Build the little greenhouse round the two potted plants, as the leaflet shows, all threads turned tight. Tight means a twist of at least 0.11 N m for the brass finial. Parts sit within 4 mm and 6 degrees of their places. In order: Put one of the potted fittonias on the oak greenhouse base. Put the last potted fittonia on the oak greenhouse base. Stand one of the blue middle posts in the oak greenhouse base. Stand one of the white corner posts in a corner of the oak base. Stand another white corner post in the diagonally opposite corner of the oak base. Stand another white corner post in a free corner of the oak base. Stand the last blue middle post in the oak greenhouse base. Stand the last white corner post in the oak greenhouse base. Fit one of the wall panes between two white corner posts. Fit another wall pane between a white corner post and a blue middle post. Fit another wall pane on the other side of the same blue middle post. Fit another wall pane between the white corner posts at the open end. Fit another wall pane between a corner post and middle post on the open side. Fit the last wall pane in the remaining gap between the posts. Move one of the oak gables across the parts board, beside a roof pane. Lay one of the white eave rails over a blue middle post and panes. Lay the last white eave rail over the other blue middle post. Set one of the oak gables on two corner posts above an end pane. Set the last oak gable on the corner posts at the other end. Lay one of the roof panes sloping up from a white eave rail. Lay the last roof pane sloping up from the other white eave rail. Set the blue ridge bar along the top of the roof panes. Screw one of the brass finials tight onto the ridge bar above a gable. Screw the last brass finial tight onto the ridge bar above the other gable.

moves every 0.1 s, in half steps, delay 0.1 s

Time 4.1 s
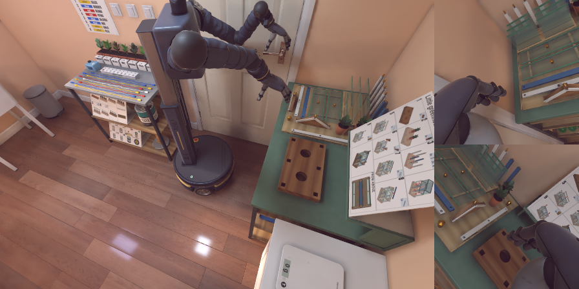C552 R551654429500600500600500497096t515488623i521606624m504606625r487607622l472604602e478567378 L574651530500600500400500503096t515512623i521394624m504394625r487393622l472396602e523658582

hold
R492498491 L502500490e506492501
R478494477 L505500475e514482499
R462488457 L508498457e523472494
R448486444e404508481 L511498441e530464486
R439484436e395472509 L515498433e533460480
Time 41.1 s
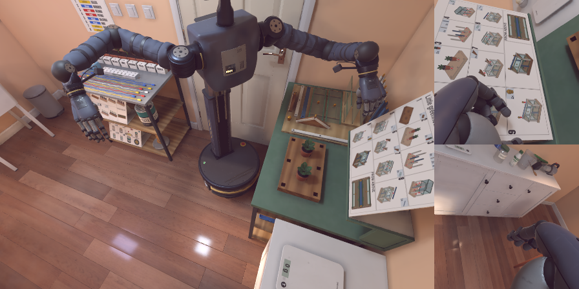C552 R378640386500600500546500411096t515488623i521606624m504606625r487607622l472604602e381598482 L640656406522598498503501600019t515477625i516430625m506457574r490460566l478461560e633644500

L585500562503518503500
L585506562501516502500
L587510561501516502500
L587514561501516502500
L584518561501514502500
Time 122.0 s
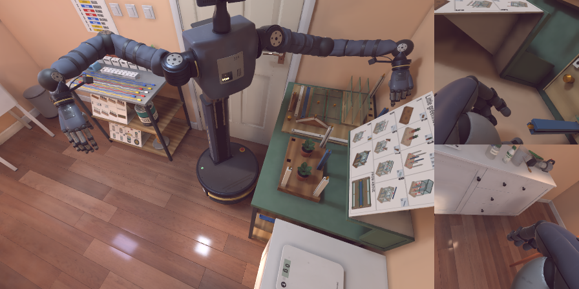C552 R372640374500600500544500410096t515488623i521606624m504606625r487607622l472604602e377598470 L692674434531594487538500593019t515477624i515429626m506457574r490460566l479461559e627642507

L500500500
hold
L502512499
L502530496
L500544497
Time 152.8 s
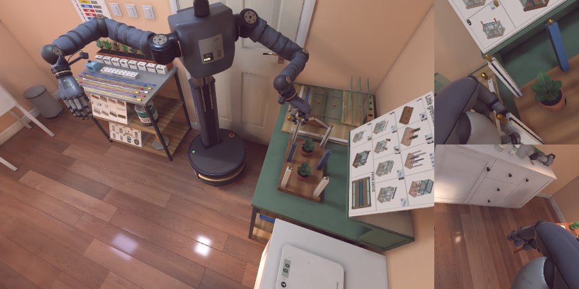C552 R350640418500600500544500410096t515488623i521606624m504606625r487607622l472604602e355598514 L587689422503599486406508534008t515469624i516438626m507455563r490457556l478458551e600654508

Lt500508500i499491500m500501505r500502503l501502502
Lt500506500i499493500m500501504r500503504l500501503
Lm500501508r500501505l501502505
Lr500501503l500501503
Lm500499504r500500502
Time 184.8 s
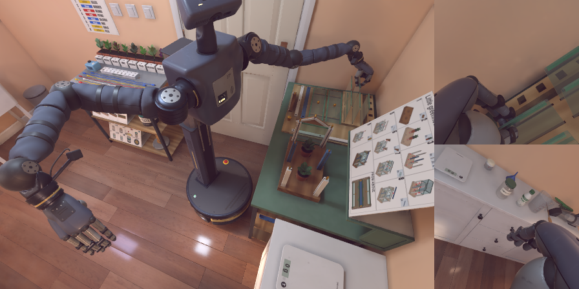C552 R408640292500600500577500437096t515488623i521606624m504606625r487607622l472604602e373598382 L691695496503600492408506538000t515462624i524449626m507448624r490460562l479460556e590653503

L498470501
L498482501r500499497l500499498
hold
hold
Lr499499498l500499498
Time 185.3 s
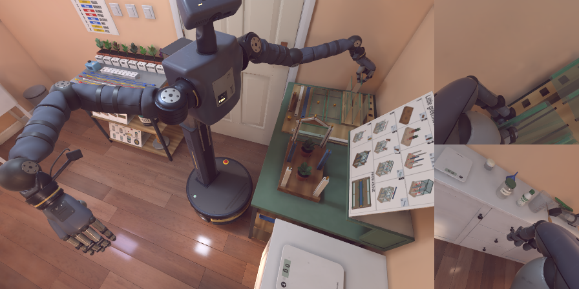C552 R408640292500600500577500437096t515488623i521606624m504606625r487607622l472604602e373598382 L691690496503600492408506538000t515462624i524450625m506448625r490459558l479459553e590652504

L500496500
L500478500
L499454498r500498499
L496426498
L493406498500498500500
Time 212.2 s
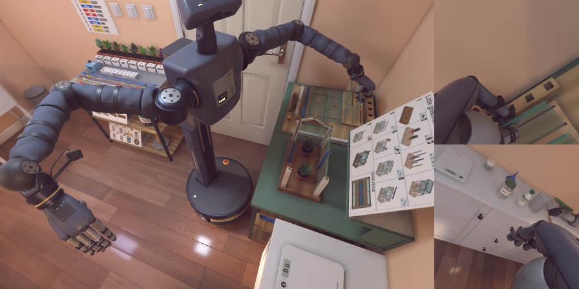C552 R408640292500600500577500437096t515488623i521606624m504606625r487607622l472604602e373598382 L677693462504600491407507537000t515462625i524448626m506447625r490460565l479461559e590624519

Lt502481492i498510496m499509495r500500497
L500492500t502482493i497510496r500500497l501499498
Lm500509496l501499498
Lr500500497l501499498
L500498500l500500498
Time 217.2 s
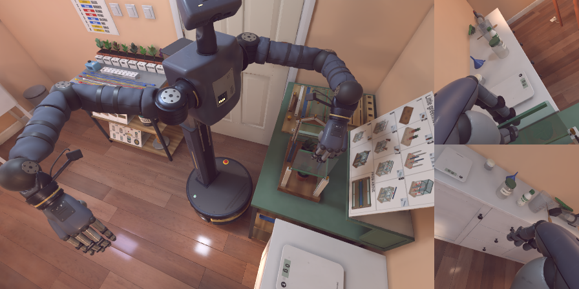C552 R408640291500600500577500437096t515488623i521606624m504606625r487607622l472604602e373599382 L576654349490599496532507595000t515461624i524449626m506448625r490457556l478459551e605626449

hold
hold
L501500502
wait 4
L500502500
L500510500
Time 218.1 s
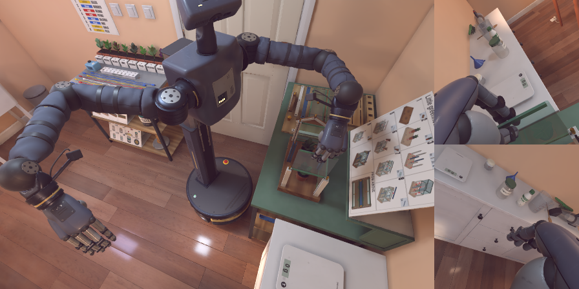C552 R408640291500600500577500437096t515488623i521606624m504606625r487607622l472604602e373599382 L576654349490599496532507595000t515461624i524449626m506448625r490457556l478459551e605626449

L498516501
L498510501499498498500
L500502500
L500498500500500500500
hold
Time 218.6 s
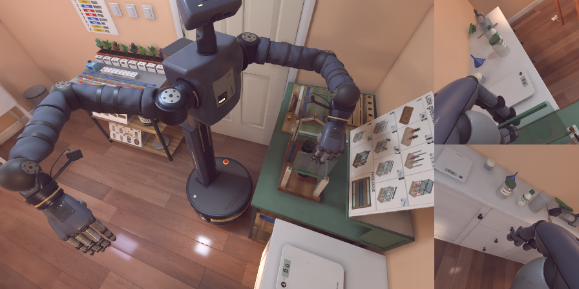C552 R408640292500600500577500437096t515488623i521606624m504606625r487607622l472604602e373598382 L576656349490599496531507595000t515461624i524449626m506448625r490457556l478459551e605627449

Lt504482493i496511495
L500502500
L501514502
L501528504498500501500
L501546504
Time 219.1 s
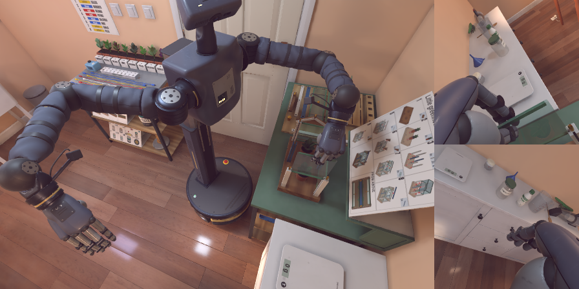C552 R408640291500600500577500437096t515488623i521606624m504606625r487607622l472604602e373598382 L576658349490599496531507595000t515461624i523449626m506448625r490457556l478459551e604628449

L503558503e497524513
L501566502e496526511
L500568500e495530509
L500570500e494534508
L500566500e492532506
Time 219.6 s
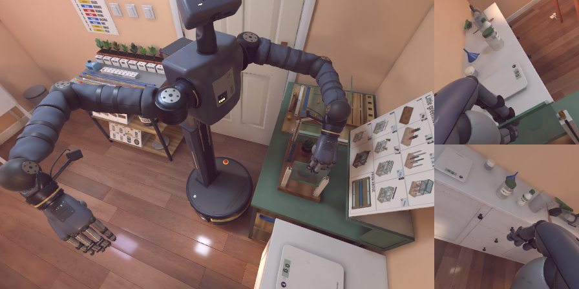C552 R408640291500600500577500437096t515488623i521606624m504606625r487607622l472604602e373598382 L576675350490599495531508595000t515461624i523449626m506448625r490457556l478459551e604635452

L500560500e493528504
L500552500
L501540502
L500528500497500500500
hold
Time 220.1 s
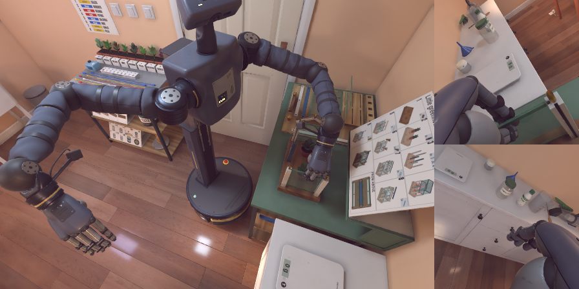C552 R408640291500600500577500437096t515488623i521606624m504606625r487607622l472604602e373598382 L576689350490599495531508595000t515461624i523449626m506448625r490457556l478459551e602642452

L500504500
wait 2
Lt501491497i499505498m500504498
Lt500501500i500501500m500501500
Lt500502500i500499500m500499500
Lt500503500i500497500m500497500
Lt500503500i500493501m500496500
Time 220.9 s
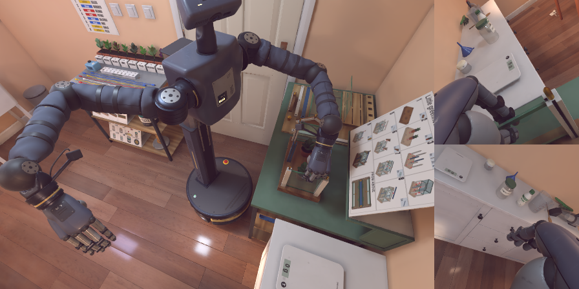C552 R408640292500600500577500437096t515488623i521606624m504606625r487607622l472604602e373598382 L576690349490599494531509595001t515463624i523448626m507447626r490457556l478459551e601643453

Lt500507500i500489500m500491500r500501502l500501502
Li500489500m500491500r501503503l500501504
Li500494499r500501505l500501503
Lr500501503l501501505
Ll501501504
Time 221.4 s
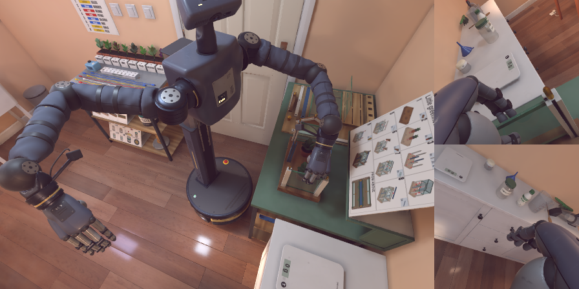C552 R408640292500600500577500437096t515488623i521606624m504606625r487607622l472604602e373598382 L576690349490599494531509595019t515470624i523436626m507437625r490459559l478460554e601644453

L500490500r500499504l501501504
L500472500r500499504
L501450502
L501430502r500500502
L500430500r500501501
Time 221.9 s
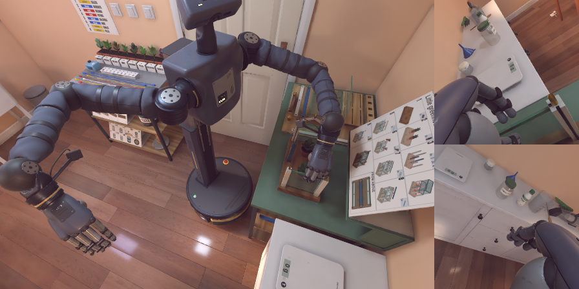C552 R408640291500600500577500437096t515488623i521606624m504606625r487607622l472604602e373598382 L576684349490599494531509595020t515471624i523436626m507436625r490458564l479461559e602641453

L500444500
L498466501
Lr500501501
hold
L502500499
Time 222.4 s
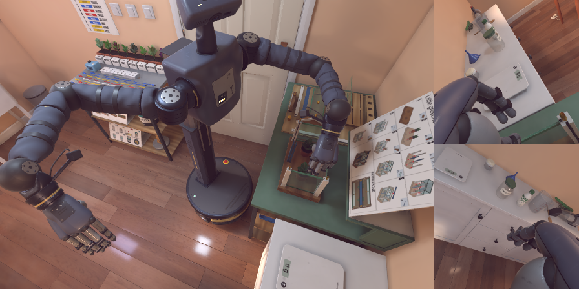C552 R408640291500600500577500437096t515488623i521606624m504606625r487607622l472604602e373598382 L576672350490599494531509595020t515471624i523436626m507436625r490459566l479461559e603636452

hold
B500500504
B500500515
B500500532
L504500505 B500500548
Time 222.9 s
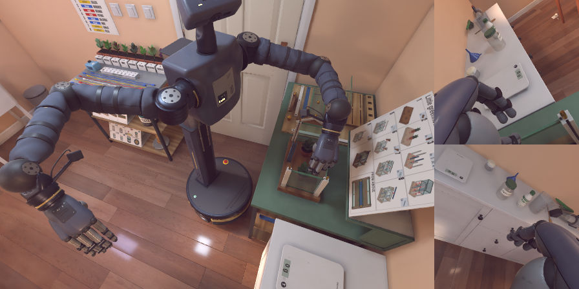C552 R410640290500600500578500438096t515488623i521606624m504606625r487607622l472604602e374598380 L577672351490599494530509595020t515471624i523436626m507436625r490460566l479461559e603636454

R506498501 B500500559
R506498501 B500500566
B500500570
R500500500 B500500569
R500500500 B500500563
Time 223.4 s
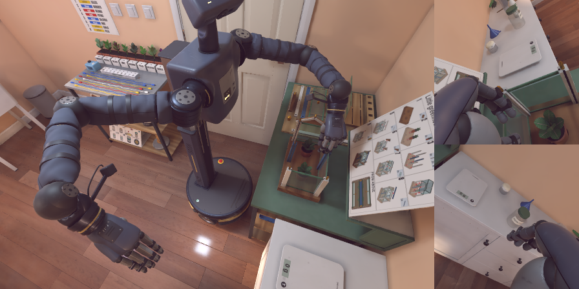C552 R444640280500600500590500456096t515488623i521606624m504606625r487607622l472604602e388598359 L594672376491599492508509599020t515471624i523436626m507436625r490460566l479461559e596636482

B500500553
B500500540
R497500500 B500500525
R494500499
L497500497
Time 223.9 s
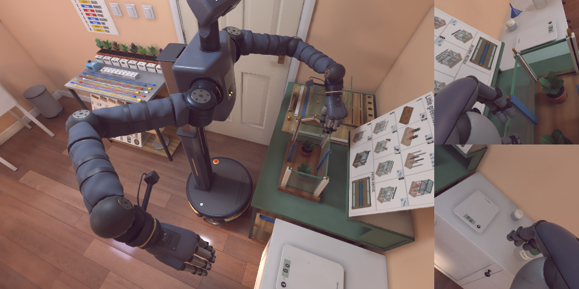C552 R473640277500600500596500473096t515488623i521606624m504606625r487607622l472604602e404598344 L603672398493599490491509599020t515471624i523436626m507436625r490460566l479461559e586636503

hold
hold
hold
L514500517500496500500
L526502535500494500500
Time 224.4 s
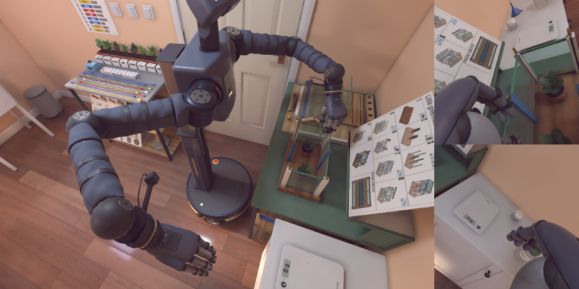C552 R472640276500600500596500473096t515488623i521606624m504606625r487607622l472604602e404598345 L603672397493599491491509599020t515471624i523436626m507436625r490460566l479461559e586636502

L542502556500488500500
L553504573500484500500
L560504582501480502500
L564504584503478500500
L564502584502476499500e481488552
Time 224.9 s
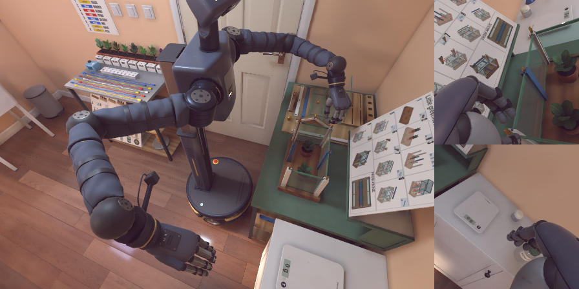C552 R472640276500600500596500473096t515488623i521606624m504606625r487607622l472604602e404598345 L614673413494599490478508597020t515471624i523436626m507436625r490460566l479461559e583636514

L564502584502474499500e481486549
L564502584503472500500e482490541
L564502584501472502500e482494535
L564504584500470500500e483494532
L564504584502470499500e486492527
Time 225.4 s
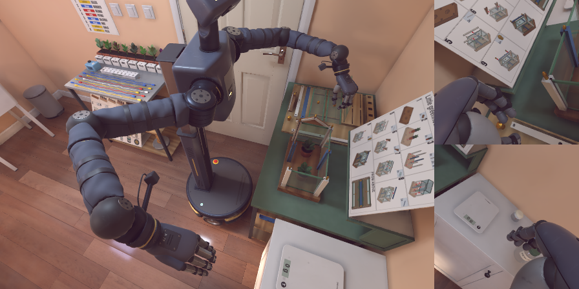C552 R472640276500600500596500473096t515488623i521606624m504606625r487607622l472604602e404598345 L630673433496599490458507590020t515471624i523436626m507436625r490460566l479461559e578633526

L564504584503470500500e488490523
L564504584503470500500e490490519
L564504584503470500500
L566502583500470500500
L566502583500470500500
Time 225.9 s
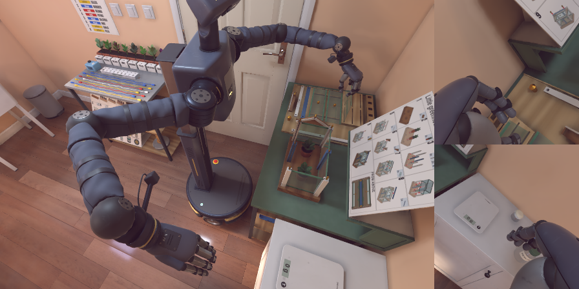C552 R472640276500600500596500473096t515488623i521606624m504606625r487607622l472604602e404598345 L650675459498600491432505573020t515471624i523436626m507436625r490460566l479461559e575631532

L564504584503472500500
L563504583503472500500
L563502583503474500500
L564504584502476499500
L563510583502478499500e520494473
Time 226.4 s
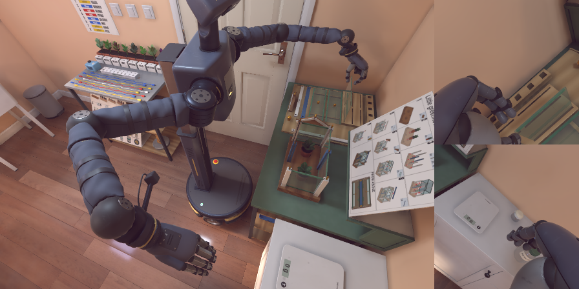C552 R472640277500600500596500473096t515488623i521606624m504606625r487607622l472604602e404598345 L667676481499600491415504553020t515471624i523436626m507436625r490460566l479461559e576631531

L561522577501480502500e525494458
L553530568500482500500
L533538540502488499500
L514538517
L503526503502498499500
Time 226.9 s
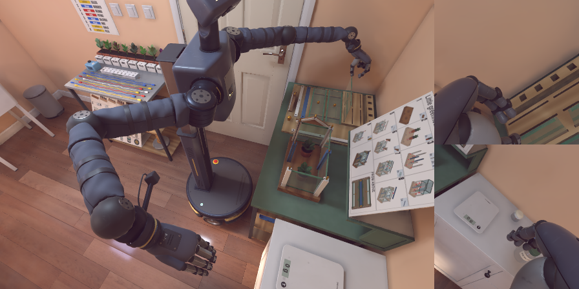C552 R472640276500600500596500473096t515488623i521606624m504606625r487607622l472604602e404598345 L682682499500600491408503538020t515471624i523436626m507436625r490460566l479461559e581631521

hold
hold
hold
L498512501500500497500
L494526502499500496500
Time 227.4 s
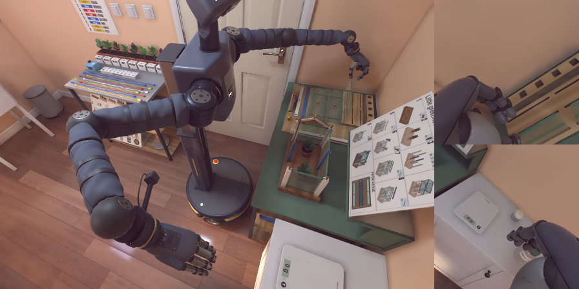C552 R472640277500600500596500473096t515488623i521606624m504606625r487607622l472604602e404598345 L682685500501600492407504537020t515471624i523436626m507436625r490460566l479461559e581632520

L494538502497500497500
L497540500497500497500
L500538500
L500530500
L500518500
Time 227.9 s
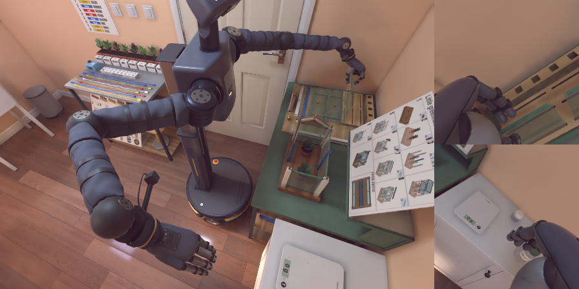C552 R472640277500600500596500473096t515488623i521606624m504606625r487607622l472604602e404598345 L681694500504600491407507537020t515471624i523436626m507436625r490460566l479461559e580637520

hold
hold
Lt500496500i501505500m500504500
Lt500495500m500505500
Lt500495500i500506500m500505500
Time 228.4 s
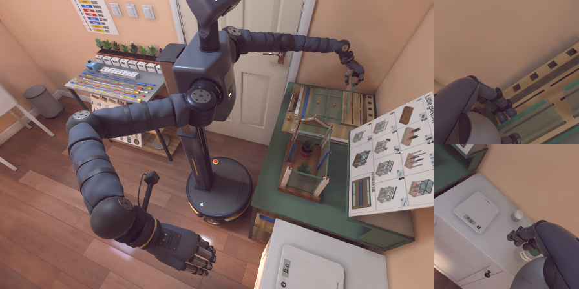C552 R472640277500600500596500473096t515488623i521606624m504606625r487607622l472604602e404598345 L681696500504600491407507537016t515469624i524438626m507438625r490460566l479461559e580638519

Lt500495500i500506500m500505500
Lt500496500i500506500m500505500
Lt500496500i500506500m500506500
Lt500495500i500506500m500506500
Lt500495500
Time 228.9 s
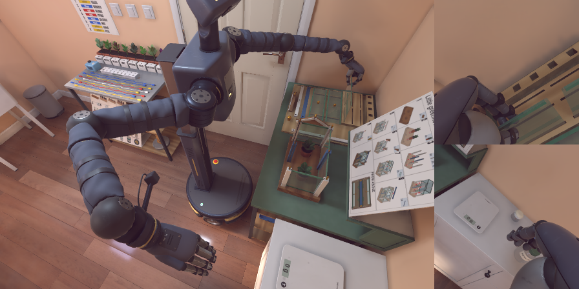C552 R472640277500600500596500473096t515488623i521606624m504606625r487607622l472604602e404598345 L681696500504600491407507537002t515463625i524446626m507446626r490460566l479461559e580638519

Lt500496498i499503498m499502498
Lt501488495i498506497m499504497r500500497l500500498
Lt502482492i497509496m499507495l501500497
Lt502481492m499508496r500500497
L499496498t502482493i497510496r500500497l501499497
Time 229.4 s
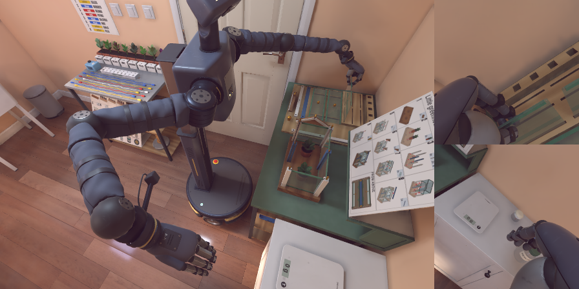C552 R472640277500600500596500473096t515488623i521606624m504606625r487607622l472604602e404598345 L681696500504600491407507537000t515461624i524448626m506447625r490460564l479461557e580638520

L499486498r500500497
L500476500r500500497l500500498
L501470502r500500497l500500498
L498472501
L497482500r500499497l500499498
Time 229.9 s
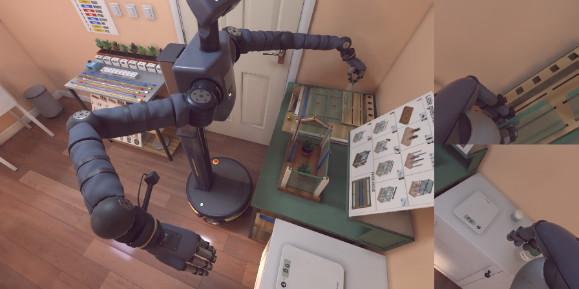C552 R472640276500600500596500473096t515488623i521606624m504606625r487607622l472604602e404598345 L681691500504600491407507537000t515461624i524448626m505448625r490460560l479460554e580637521

hold
hold
Lr500499499l500499499
L499498498
L490488488
